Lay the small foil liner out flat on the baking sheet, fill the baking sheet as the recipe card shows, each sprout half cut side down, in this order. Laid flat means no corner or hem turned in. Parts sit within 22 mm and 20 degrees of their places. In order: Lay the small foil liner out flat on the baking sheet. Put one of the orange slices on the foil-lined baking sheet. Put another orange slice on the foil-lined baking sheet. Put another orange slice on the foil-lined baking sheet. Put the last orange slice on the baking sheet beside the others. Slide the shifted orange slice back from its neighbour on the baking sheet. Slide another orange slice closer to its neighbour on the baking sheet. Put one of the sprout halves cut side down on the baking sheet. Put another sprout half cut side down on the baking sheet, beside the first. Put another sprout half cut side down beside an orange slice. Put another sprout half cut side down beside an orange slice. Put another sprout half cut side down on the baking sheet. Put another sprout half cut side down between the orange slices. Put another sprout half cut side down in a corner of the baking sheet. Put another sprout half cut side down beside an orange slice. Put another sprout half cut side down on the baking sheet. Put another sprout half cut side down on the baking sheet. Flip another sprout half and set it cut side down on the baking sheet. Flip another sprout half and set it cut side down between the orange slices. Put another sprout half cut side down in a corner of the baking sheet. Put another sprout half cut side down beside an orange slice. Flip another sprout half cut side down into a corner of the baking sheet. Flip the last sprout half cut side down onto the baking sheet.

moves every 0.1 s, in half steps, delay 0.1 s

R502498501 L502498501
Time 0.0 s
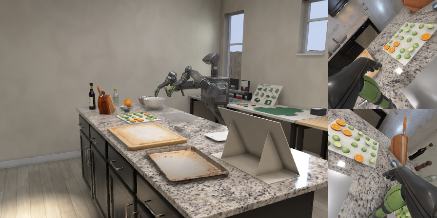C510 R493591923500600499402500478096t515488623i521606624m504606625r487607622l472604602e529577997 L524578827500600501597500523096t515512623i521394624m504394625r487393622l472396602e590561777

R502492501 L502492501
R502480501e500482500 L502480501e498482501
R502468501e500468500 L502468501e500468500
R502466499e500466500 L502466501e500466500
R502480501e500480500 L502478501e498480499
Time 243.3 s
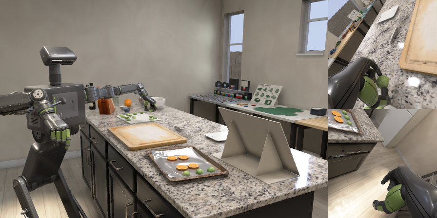C510 R396589529500600500584500445030t515515625i515578625m507544574r491541566l479539560e302552520 L474609805500600500405500531018t517477607i517432608m506455567r490459559l478460554e397564766

B557467500
B555468500
B551471501
B546474501
B541476500
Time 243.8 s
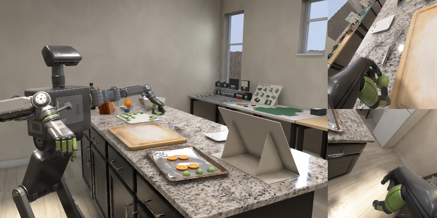C510 R413589498500600500584500445030t515515625i515578625m507544574r491541566l479539560e319552488 L490609773500600500405500531019t516478607i517432608m506455567r490458559l478459554e413564734

B537479500
B531482501
B524486501
B518490500
B511494500
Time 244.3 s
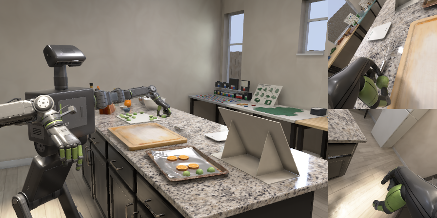C510 R423590478500600500584500446030t515515625i515578625m507544574r491541566l479539560e329552469 L500609754500600500405500531019t516478607i517432608m506455567r490458559l478459554e423564715

B504497500
hold
hold
hold
hold
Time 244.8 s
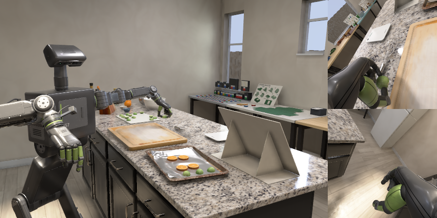C510 R424589476500600500584499445030t515515625i515578625m507544574r491541566l479539560e330552466 L500610752500600500405500531019t516478607i517432608m506455567r490458559l478459554e424564712

hold
L505498474
L512500447500502500500
L522500417500504500500t500497499
L530500392500504500500i501504499
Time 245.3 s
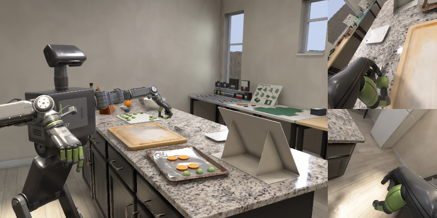C510 R424589476500600500584500445030t515515625i515578625m507544574r491541566l479539560e330552466 L502610747500600500405500531018t516477607i517433607m506455567r490458559l478459554e421565713

L534502378500506500500t501498499
L533502374500508500500
L536502371500508500500
L535502374500508500500
L534502372500508500500
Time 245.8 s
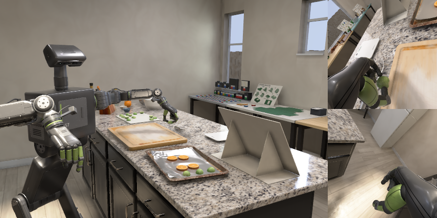C510 R424589476500600500584500445030t515515625i515578625m507544574r491541566l479539560e330552466 L512611715500600500407500537017t517477607i518433608m506455567r490458559l478459554e417564713

L535502374500508500500
L535504374500508500500
L535504374500510500500
L535502374500510500500e562494484
L535502374500508500500e573500477
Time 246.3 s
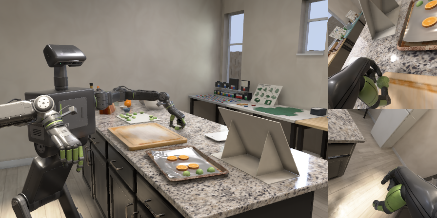C510 R424589476500600500584500446030t515515625i515578625m507544574r491541566l479539560e330552466 L523613677500600500411499545017t517477607i518433608m506455567r490458559l478459554e432560711

L535502374499508498500
L535502374499510498500
L533502374500510500500
L533502374500508500500
L533502374500508500500
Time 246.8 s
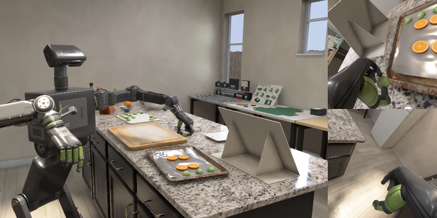C510 R424589476500600500584500445030t515515625i515578625m507544574r491541566l479539560e330552466 L532614646500600501415499552017t517477607i518433608m506455567r490458559l478459554e450559703

L533502374499508498500
L535500374499508498500
L533502374499506498500e576496416
L531502377500506500500e570496409
L531500377498506499500e564498403
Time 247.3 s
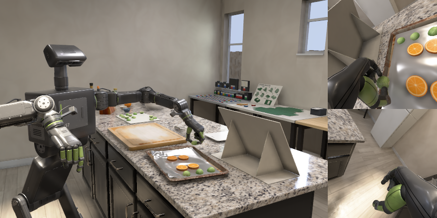C510 R424589476500600500584500445030t515515625i515578625m507544574r491541566l479539560e330552466 L542616612499600501419499558017t517477607i518433608m506455567r490458559l478459554e473558684

L529502390498504499500e551500409
L524500408499502498500e539500416
L516500433e525502435
L510498456e516502454
L505498482
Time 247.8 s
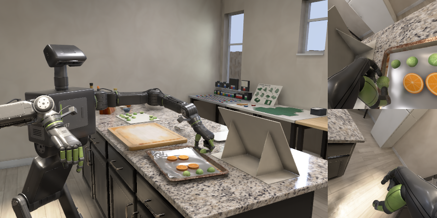C510 R424590476500600500584500445030t515515625i515578625m507544574r491541566l479539560e330552466 L550617583499600500421499561017t517477607i518433608m506455567r490458559l478459554e486558659

hold
L499498502
hold
L498498501500502500500
hold
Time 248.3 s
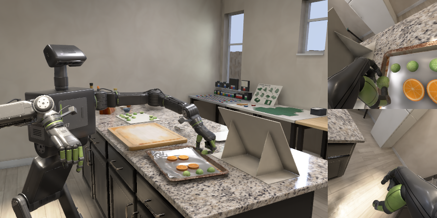C510 R424589476500600500584500445030t515515625i515578625m507544574r491541566l479539560e330552466 L551617582500600500421500561017t517477607i518433608m506455567r490458559l478459554e486558658

L496506501
L494524502
L494542502
L496554501
L496554501
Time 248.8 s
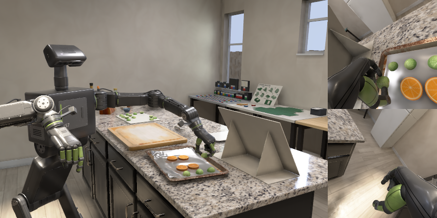C510 R424589476500600500584500445030t515515625i515578625m507544574r491541566l479539560e330552466 L550622582500600500421500562017t517477607i518433608m506455567r490458559l478459554e486560658

L498540501
L498522501i500502499
Lt500501500i500501500
Lt500502500i500498500
Lt500505501i500496500
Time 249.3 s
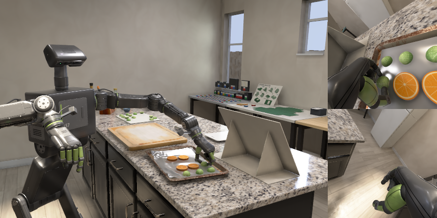C510 R424589476500600500584500446030t515515625i515578625m507544574r491541566l479539560e330552466 L550632582500600500421500562017t517477607i518433608m506455567r490458559l478459554e487564656

Lt499505500i499491500m500500502r500500502l500500501
Lt499503500i499493500m500501504r500500503l501501503
Lm500501505r500500504l501502503
Lm500501505l501501504
L498490501r500500502
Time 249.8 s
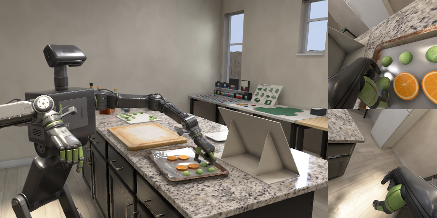C510 R424589476500600500584500445030t515515625i515578625m507544574r491541566l479539560e330552466 L550632582500600500421500562026t516482607i517425608m506456570r490459561l479460556e487564656

L498474501m500500502r500500502l500500502
L499452502r500500502e502476501
L499432502
L497424503m500500501r500501501
L496428501r500501501
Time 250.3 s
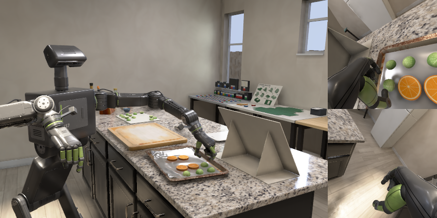C510 R424590476500600500584500446030t515515625i515578625m507544574r491541566l479539560e330553466 L550623582500600500421500562026t516482607i517425608m506457574r490459565l478461559e486560658

L498442501
L498458501
L498476501
L498488501
hold
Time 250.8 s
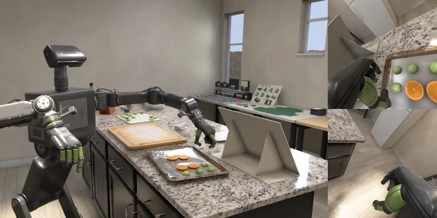C510 R424589476500600500584500445030t515515625i515578625m507544574r491541566l479539560e330553466 L550609582500600500421500562026t516482607i517425608m506457574r490460565l478461559e486555659

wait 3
L497500503
hold
L497498505
L497498503
hold
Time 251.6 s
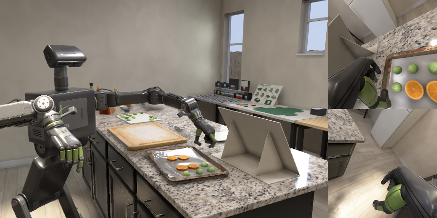C510 R424589476500600500584500446030t515515625i515578625m507544574r491541566l479539560e330553466 L550609582500600500421500562026t516482607i517425608m506457574r490460566l478461559e486555659

hold
B498501500
B494504500
B487507500
B480511500
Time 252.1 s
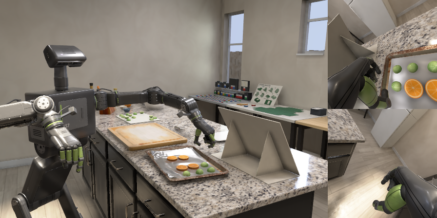C510 R423590477500600500584500445030t515515625i515578625m507544574r491541566l479539560e330553467 L549610583500600501421499562026t516482607i517425608m506457574r490460566l478461559e485555660

B474515499
B467519499
B462522499
B456526500
B452528499
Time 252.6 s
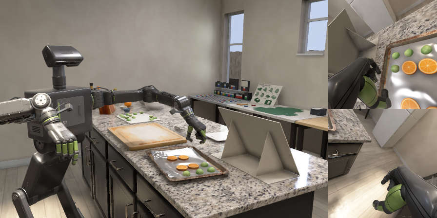C510 R414589494500600500584500445030t515515625i515578625m507544574r491541566l479539560e321553483 L540609600500600500421500562026t516482607i517425608m506457574r490460566l478461559e477555676

B448530499
B444532499
B442534499
B439535499
B438536499
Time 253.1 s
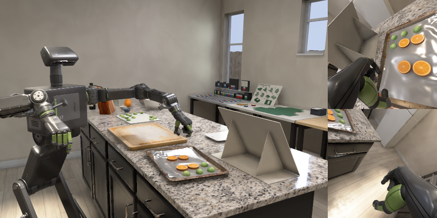C510 R398589525500600500583500445030t515515625i515578625m507544574r491541566l479539560e306553513 L524609630500600500422500562026t516482607i517425608m506457574r490460566l478461559e463555705

B439535499
B439535499
B440535499
B441534499
B445532499
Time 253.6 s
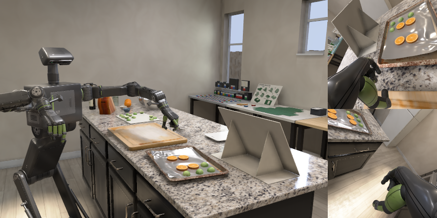C510 R380590559500600500583500445030t515515625i515578625m507544574r491541566l479539560e288553547 L507609664500600500422500562026t516482607i517425608m506457574r490460566l478461559e446555739

B448530499
B451528499
B456525499
B462523499
B467520500
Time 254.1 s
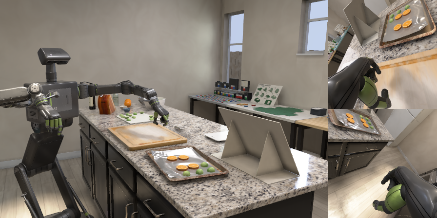C510 R366589587500600500583500444030t515515625i515578625m507544574r491541566l479539560e274553576 L493609692500600500422500563026t516482607i517425608m506457574r490460566l478461559e432555767

B473515500
B479511500
B486508499
B493505500
hold
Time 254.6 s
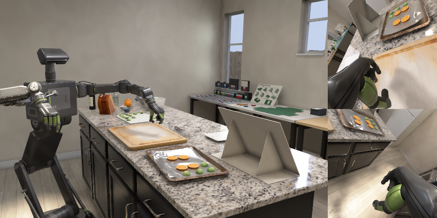C510 R360589599500600500583500444030t515515625i515578625m507544574r491541566l479539560e266553590 L487609704500600500422500563026t516482607i517425608m506457574r490460566l478461559e425555781

hold
hold
hold
hold
hold
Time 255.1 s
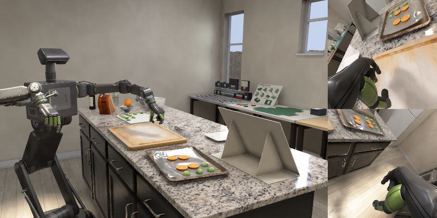C510 R360590599500600500583500444030t515515625i515578625m507544574r491541566l479539560e266553591 L487610703500600500422500563026t516482607i517425608m506457574r490460566l478461559e425555782

hold
hold
hold
L497498505i499499500
L491498526500496500500t500502500i499498500
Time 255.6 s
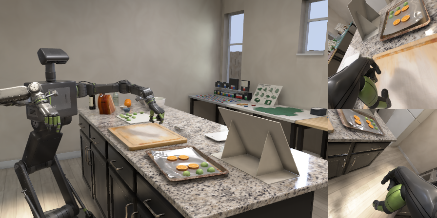C510 R360589599500600500583500444030t515515625i515578625m507544574r491541566l479539560e266553591 L487609703500600500422500563026t516482607i517425608m506457574r490460566l478461559e425555782

L482500555500490500500
L473502589500482500500
L468504613500476500500
L463504627500470500500
L462506629500468500500
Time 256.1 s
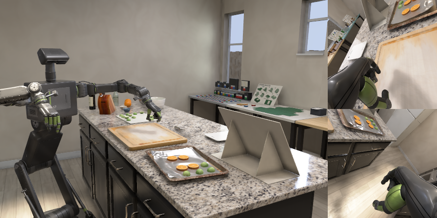C510 R360589599500600500583500444030t515515625i515578625m507544574r491541566l479539560e266553591 L481610724500600500413500550029t516484607i516423608m506457574r490460566l478461559e418556797

L462506629500466500500
L461506627501464502500
L462504623501462502500
L464504621501462502500
L464504616502464499500
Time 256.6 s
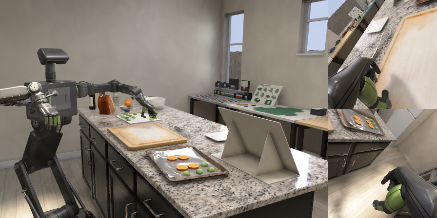C510 R360589599500600500583500444030t515515625i515578625m507544574r491541566l479539560e266553591 L471612759500600499402500519029t516484607i516423608m506457574r490460566l478461559e398558820

L464506616502462499500e425510544
Re504506499 L467504609501462502500e429514537
L467504609501462502500
L469502609500462500500
L467506609500464500500
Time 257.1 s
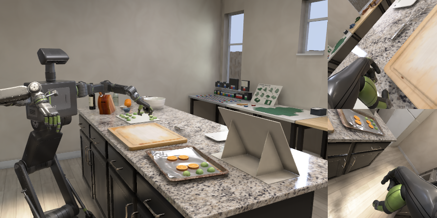C510 R360589599500600500583500444030t515515625i515578625m507544574r491541566l479539560e267553590 L462614790500600500402500483029t516484607i516423608m506457574r490460566l478461559e378561832

L466504607500464500500e437506518
Re498494501 L467504609501462502500e444508514
L467504611501462502500e447506511
L467504611500462500500e452502507
L466504614502462499500e452506505
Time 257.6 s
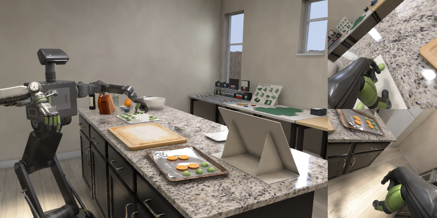C510 R360589599500600500583500444030t515515625i515578625m507544574r491541566l479539560e267553590 L452616823500600499415500447029t516484607i516423608m506457574r490460566l478461559e358562837

L466502616502462499500e457504504
L464506621501462502500e463504502
L463506625501462502500
L463504625500464500500
L463506625502466499500
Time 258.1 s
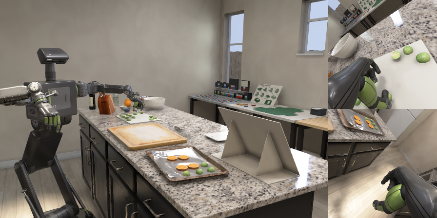C510 R360589599500600500583500444030t515515625i515578625m507544574r491541566l479539560e266552590 L443617853500600499437499423029t516484607i516423608m506457574r490460566l478461559e351563837

L463504625502468499500
L464504622500472500500
L468506613500478500500e510510499
L473508595502486499500
L481512564502492499500
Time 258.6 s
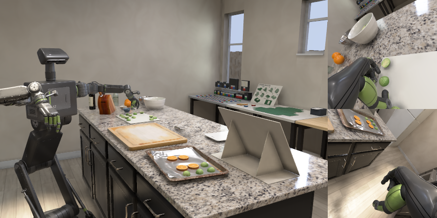C510 R360589600500600500583500444030t515515625i515578625m507544574r491541566l479539560e266553591 L432619888500600499459499409029t516484607i516423608m506457574r490460566l478461559e351564837

L490514536
L498510513
hold
hold
hold
